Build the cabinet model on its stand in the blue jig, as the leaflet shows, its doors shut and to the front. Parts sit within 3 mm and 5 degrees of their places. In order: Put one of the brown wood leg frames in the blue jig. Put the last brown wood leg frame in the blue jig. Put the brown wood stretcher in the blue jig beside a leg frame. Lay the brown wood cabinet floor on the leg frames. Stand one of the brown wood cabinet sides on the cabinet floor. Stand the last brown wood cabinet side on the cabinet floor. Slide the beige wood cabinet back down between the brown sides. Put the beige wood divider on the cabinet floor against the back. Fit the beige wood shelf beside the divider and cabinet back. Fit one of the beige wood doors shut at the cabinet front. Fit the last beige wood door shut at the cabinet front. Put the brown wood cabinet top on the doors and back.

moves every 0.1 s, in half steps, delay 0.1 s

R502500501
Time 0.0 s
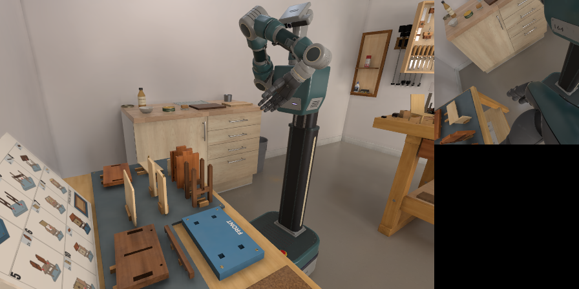C519 R543529460422559481510542590096t515488623i521606624m504606625r487607622l472604602e537458502

R502494501
R502480501e500482500
R502468501e498468499
R503468502e500466497
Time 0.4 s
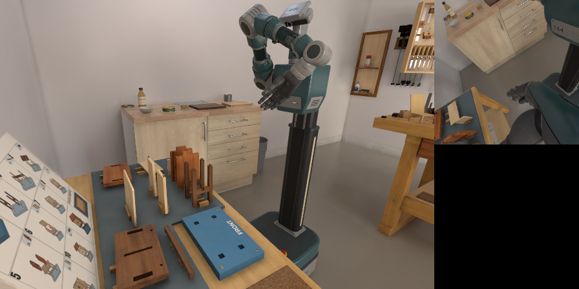C519 R543526460422560481510542590096t515488623i521606624m504606625r487607622l472604602e537457502

R503480502e500478497
R502492501
hold
hold
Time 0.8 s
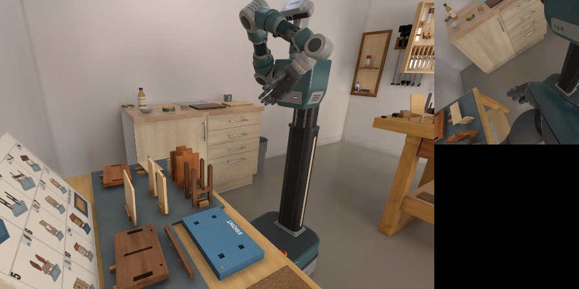C519 R543522460422560481510542590096t515488623i521606624m504606625r487607622l472604602e537452502

hold
hold
B503504499
B509513496
B516523493
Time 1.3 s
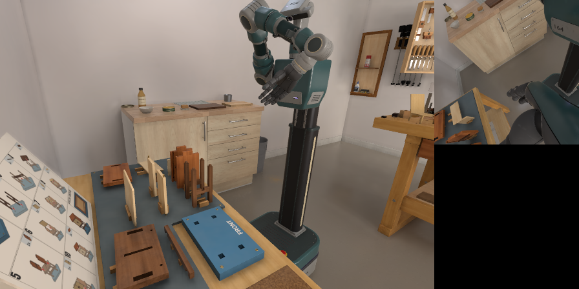C519 R543522459422559481510542590096t515488623i521606624m504606625r487607622l472604602e537452501

B522532491
B527540489
B532546487
B535550486
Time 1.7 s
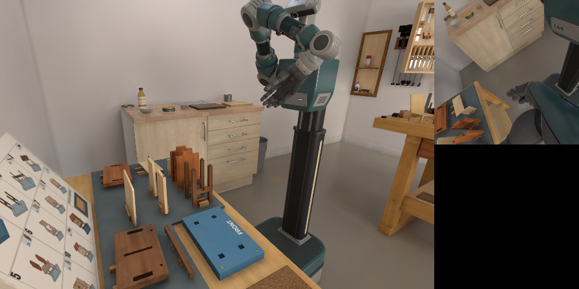C519 R542522442421560483513542590096t515488623i521606624m504606625r487607622l472604602e537452487

B537552485
B537553484
B536552485
B534548486
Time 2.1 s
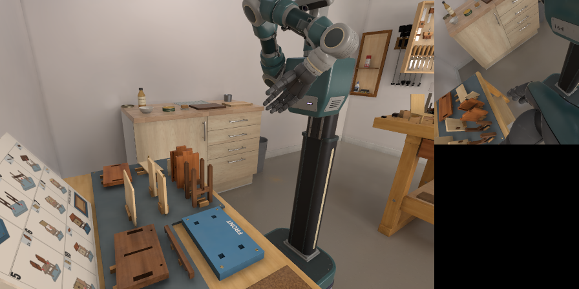C519 R539522417421560487517542589096t515488623i521606624m504606625r487607622l472604602e536452463

B530543487
B525537489
B520529492
B514520494
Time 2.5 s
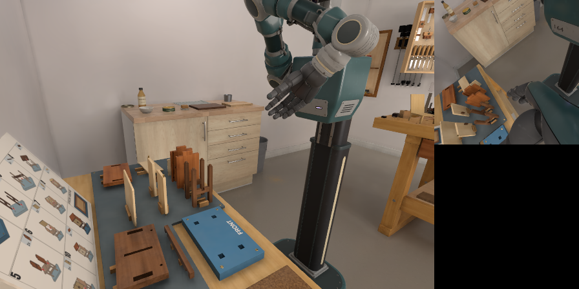C519 R536522397420560490520542588096t515488623i521606624m504606625r487607622l472604602e535452442

B507511497
hold
hold
hold
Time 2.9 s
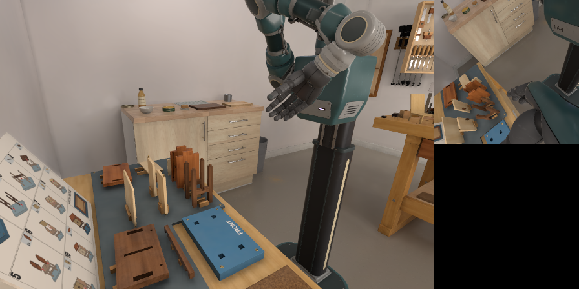C519 R536522393420560491521542588096t515488623i521606624m504606625r487607622l472604602e535451436

hold
hold
hold
hold
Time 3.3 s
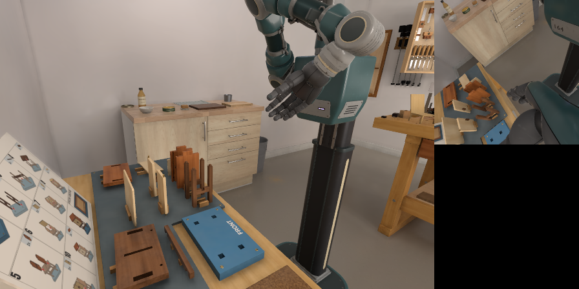C519 R536522393420560490521542588096t515488623i521606624m504606625r487607622l472604602e535452436

hold
hold
R503502502499500497500
R507508500497500493500
R514516499495500485500
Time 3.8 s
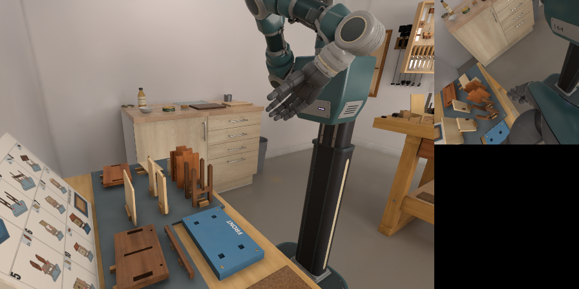C519 R536522393421560490521542588096t515488623i521606624m504606625r487607622l472604602e534452436

R522522499493500477500
R530528497491500469500
R540534496488500462500
R551534493486502454500
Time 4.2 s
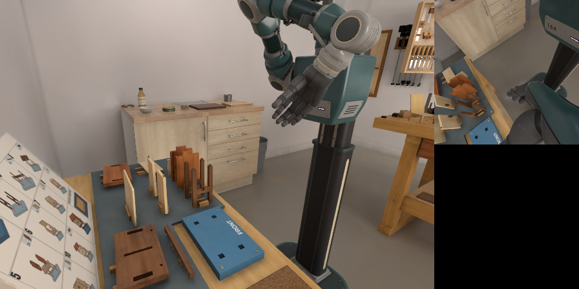C519 R541528392432572487528543586096t515488623i521606624m504606625r487607622l472604602e529454437

R561532492483504447500
R569524490480508441500e442538519
R578512487478510435500e439544524
R583496482475514429500e432556527
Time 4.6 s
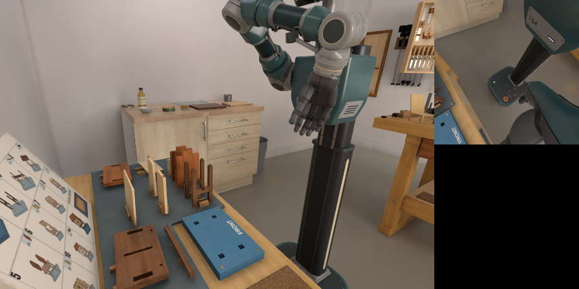C519 R554535390463590478547539579096t515488623i521606624m504606625r487607622l472604602e518461440

R582480480474520423500e428566534
R576458476473526421500
R564438471472530418500
R544418466475536415500
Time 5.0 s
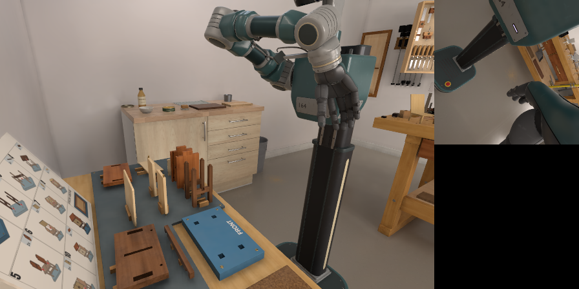C519 R574531384510592462574518564096t515488623i521606624m504606625r487607622l472604602e504474446

R518402462476542413500
R484392460477548414500
R451390461481554416500e456598576
R426400464486558419500
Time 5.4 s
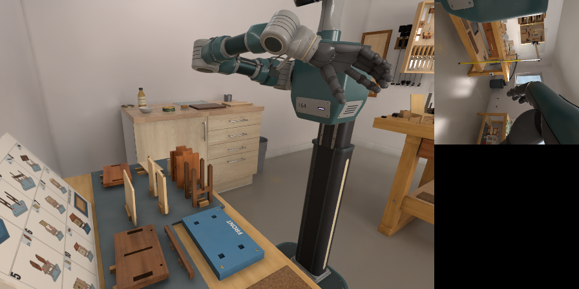C519 R579510375546564438589474538096t515488623i521606624m504606625r487607622l472604602e491495459

R412416468492558425500
R409436469499556432500e487568556
R411454470508554437500e493544547
R409468473512552442500e496530542
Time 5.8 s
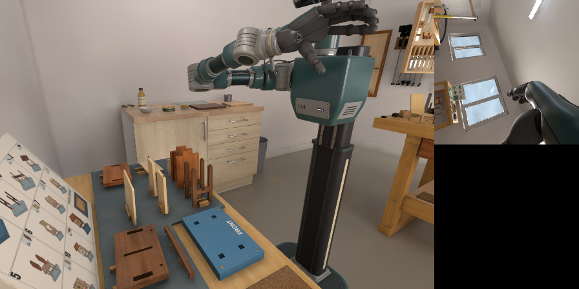C519 R560490367541535416570429505096t515488623i521606624m504606625r487607622l472604602e485511473

R404478477514552446500
R398490483519552449500
R395502492520552451500
R396514502523552453500e498510534
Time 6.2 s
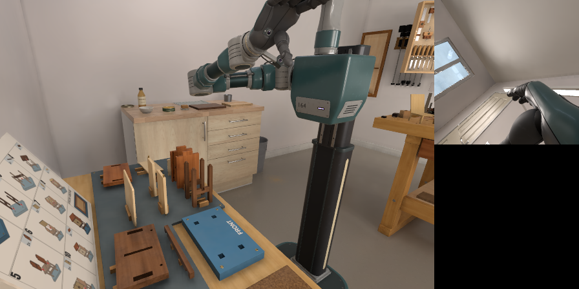C519 R538485362520532407531408474096t515488623i521606624m504606625r487607622l472604602e484516482

R399526512526550457500e499508532
R408540521528548461500e500504531
R414550530530546462500e501502529
R423558538531544465500e501502529
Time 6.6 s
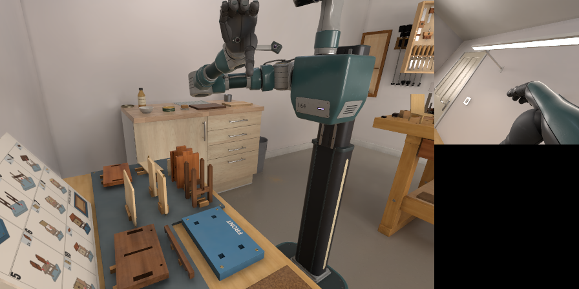C519 R514491365498547412486412454096t515488623i521606624m504606625r487607622l472604602e484517489

R434562547531542468500e501500529
R445562553534538471500e501500529
R454562556534536474500e501500526
R467562559532532477500e502500524
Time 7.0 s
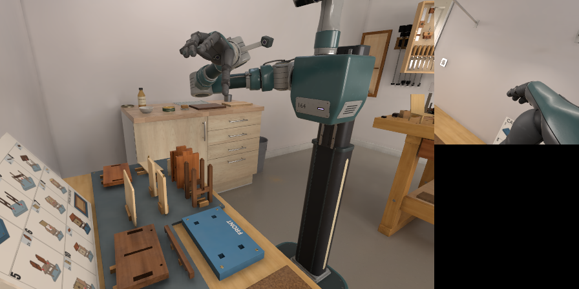C519 R498505376488568428450433445096t515488623i521606624m504606625r487607622l472604602e484518495

R474558559530528481500e503500523
R481550559529526483500e502498520
R486544557528524484500e501498517
R491538553525520485500e502498515
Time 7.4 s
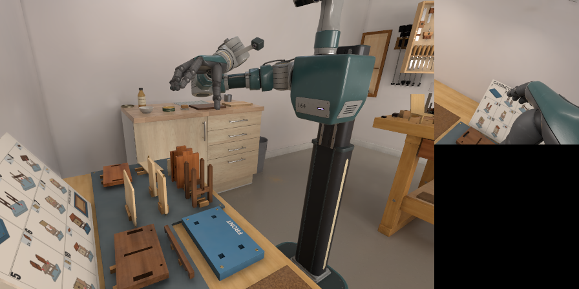C519 R491519390486584448429455446096t515488623i521606624m504606625r487607622l472604602e485518500

R494532548523516488500e501502517
R499528541520514491500
R501522533516512493500
R501514526512508496500
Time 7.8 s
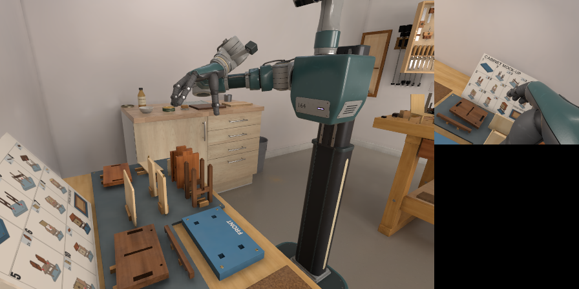C519 R489527401489593465418471450096t515488623i521606624m504606625r487607622l472604602e485518503

R501508517509504496500
R504504509505502499500
hold
hold
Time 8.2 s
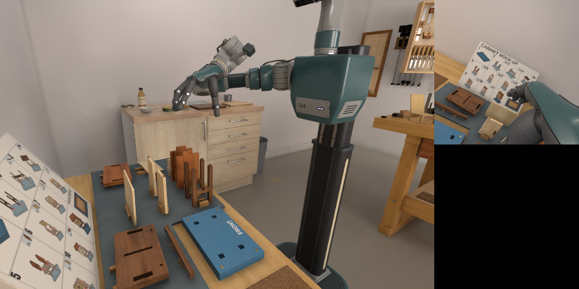C519 R489530406490595472415477452096t515488623i521606624m504606625r487607622l472604602e485518504

R503498499
hold
hold
R505498499
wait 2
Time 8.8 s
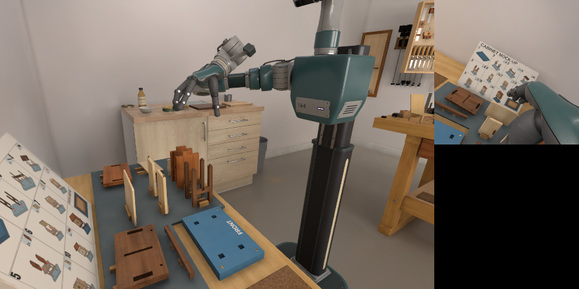C519 R489529406490595472415477452096t515488623i521606624m504606625r487607622l472604602e485517504

hold
Rm500498500
Ri498500500m500481499r500489501l500498501
Ri496500500m500456485r500458494l502476507
Ri495500500m501445462r502436467l506446496
Rm502458456r503449447l507439468
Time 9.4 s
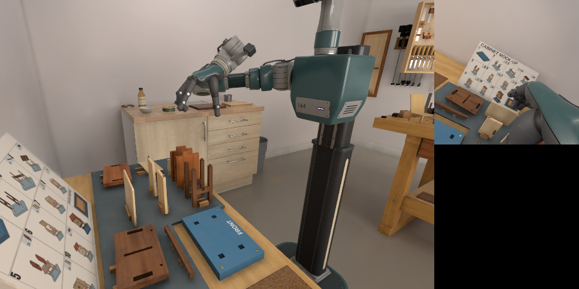C519 R489529406490595472415477452086t515488623i518605624m504573618r487578620l473590608e485517504

Ri498500500m502482468r502476456l504462454
Rm501496487l502488463
Rm501499494l500500483
Ri500499500m500500496r500501495l501500494
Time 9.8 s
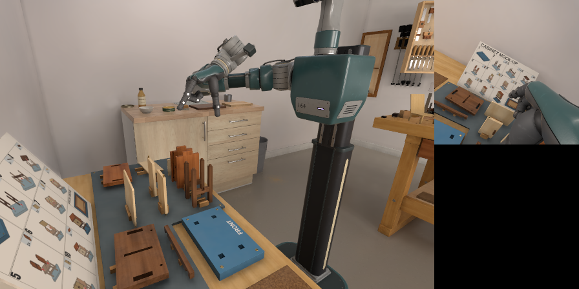C519 R489529406490595472415477452072t515488623i516605624m506544578r490539570l478539563e485517504

R504514500t500505501i500496501
R506540501499500502500i500496501
R509568501498502503500t500505501i500495501
R509592501500502504500t500504501i500494501
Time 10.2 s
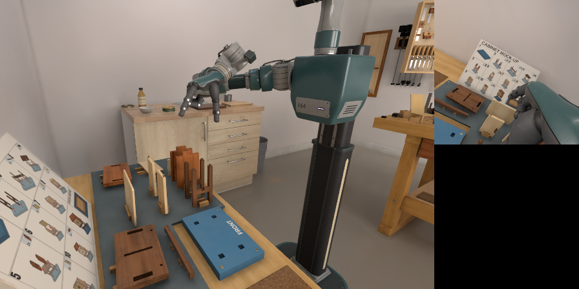C519 R489535406489595471415476452065t515492624i516602625m506544575r490540566l479539559e486520505

R511602502t500510502i500489502m500500498r500500498l500501499
R509602501501502498500t500502500i499500500m500499500r501500500l500501500
R509588501r500500501l500500501e515538514
R507564500m500500501r500500501
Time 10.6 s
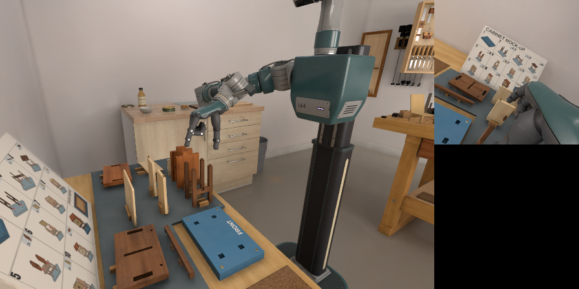C519 R491557407489595472415476453056t515498625i515595626m506543574r490540566l479539559e489531508

R503536499502500501500
R502514501
hold
hold
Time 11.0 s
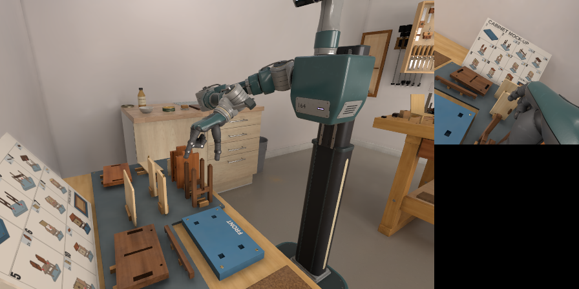C519 R491564407488595473415476453060t515496624i515598625m506544575r490540566l479539560e491535510

R504502498
R503516499499500497500
R503534499
R500538500
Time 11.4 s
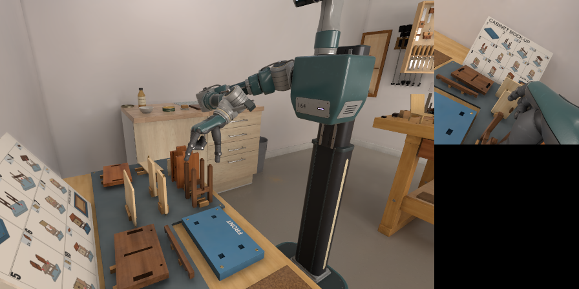C519 R491567407490596472415477453060t515496624i515598625m506544575r490540566l479539560e491536510

R503536499
R503534499
R503530499
R503518499
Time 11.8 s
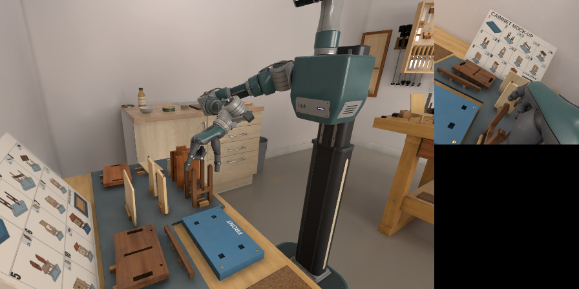C519 R491575407490596472415477453060t515496624i515598625m506544575r490540566l479539560e493540511

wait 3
Rt499505500i500495500
hold
Rt500505500
Rt500505500i500496500
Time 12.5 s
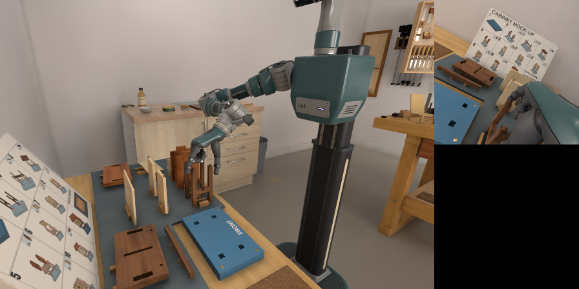C519 R491576407490596472415477453054t515499624i515594626m506544575r490540566l479539560e493541512

R503500499t500505500i500495500
Rt500505500
Rt500505500i500496500
Rt500504500i500495500
Rt500505500m500500499l500500499
Rt501515500i501485500m500500497r500500497l500500498
Rt501525498i502476498l501500497
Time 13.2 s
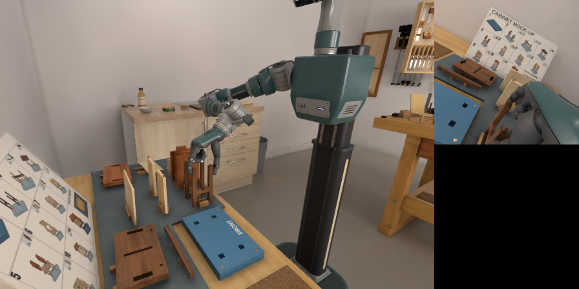C519 R491577407490596472415477453045t515506624i515588625m506544575r490540566l479539560e493541512

Rt501527497i502474497m500500497r500500497
R503486499t501528496i502473497m500500497r500500497l501501497
R503462499m500500497r500500497e491478499
R506442487m500500497r500500497l500500498e484474483
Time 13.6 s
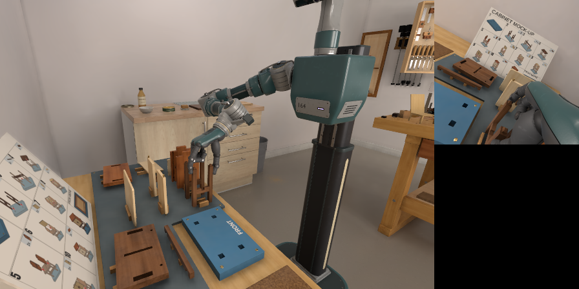C519 R491576407490596472415477453042t515507624i515586625m506544571r490540563l479539557e493541511

R513432471m500500497r500500497l500500498e481478458
R520438447e480482429
R528452426m500500497r500501497l500501498e482488405
R533468415503500499500
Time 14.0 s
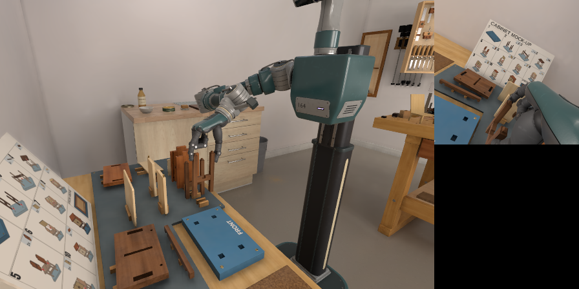C519 R493562401490595472415477453042t515508624i515586625m506544567r490540559l479540554e489536502

R538480411m500500497l500501498
R538492411501500498500m500501498r499501499
R539502412e516504404
R539512412e520502409
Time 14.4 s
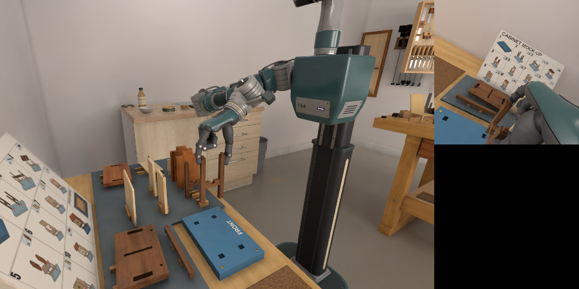C519 R500558381491596474414479453042t515508624i515586625m506544564r490541557l478541552e489536478

R541522413500500500500m500500499r500501499l500501499e527510416
R539534421e531514425
R535542430e533516438
R527544448498500499500
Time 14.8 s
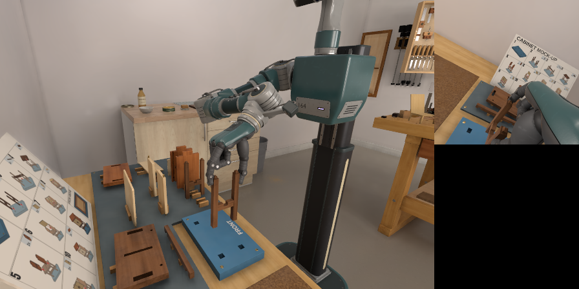C519 R508563363491596474414480453042t515508624i515586625m506545563r490542556l478542551e495537459

R518542471
R509530489500500500500
R504512498
R502502501
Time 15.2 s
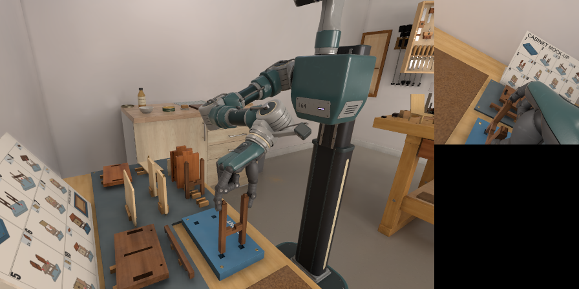C519 R512572355492596474414480453042t515508624i515586625m506545562r490542556l478542551e500541453

hold
hold
hold
R503504499
R501510498500498500500
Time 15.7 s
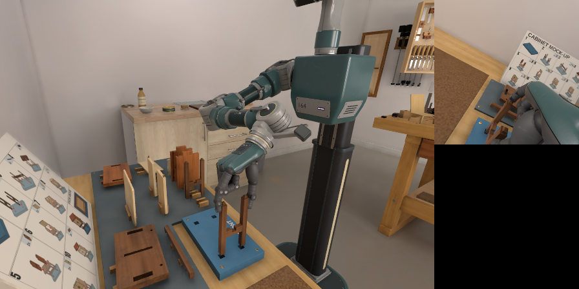C519 R512572355492596474414480453042t515508624i515586625m506545562r490542556l478542551e500542453

R501510498
R502508501
R504510500
R503512499
